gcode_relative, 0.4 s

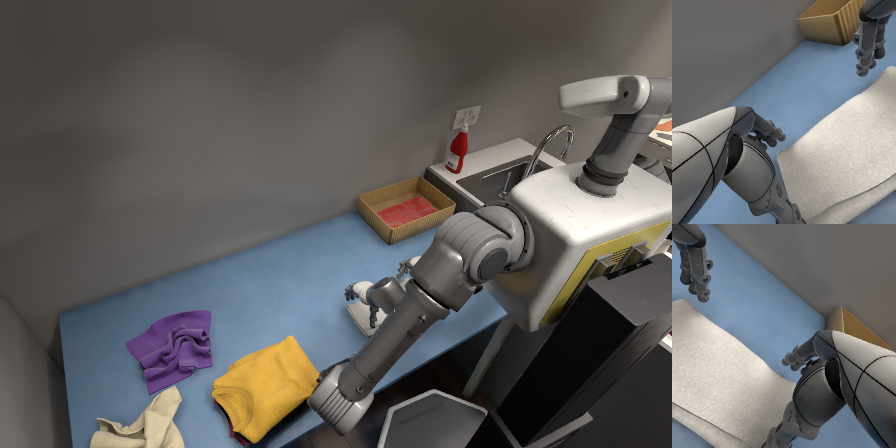R 387 53 59, 1 0 -100, 98 19 1, 101, tips 9 -7 134, 25 109 136, 7 110 136, -12 110 131. L 359 244 58, 0 0 -100, -100 -7 0, 102, tips 9 8 134, 25 -110 136, 6 -111 135, -12 -111 131. Base. Camera -290 688 1081, 68 -33 -66, -40 -92 5

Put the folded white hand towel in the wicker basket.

T1 G91 G1 X-15.0 Y-4.2 Z12.6 A0.4 B-1.3 C0.8 S91.3
T1 M100 (thumb) 1.4 1.4 -0.6
T1 M100 (index) 0.0 -5.6 -0.3
T1 M100 (middle) 0.0 -3.6 0.0
T1 M100 (ring) 0.0 -2.6 0.0
T2 G91 G1 X-13.7 Y-4.3 Z13.6 A0.1 B-1.1 C-0.5 S90.4
T2 M100 (thumb) 1.3 -2.0 -0.4
T2 M100 (index) 0.0 0.4 -0.8
T2 M100 (middle) 0.0 4.3 0.0
T2 M100 (ring) 0.0 7.1 0.0
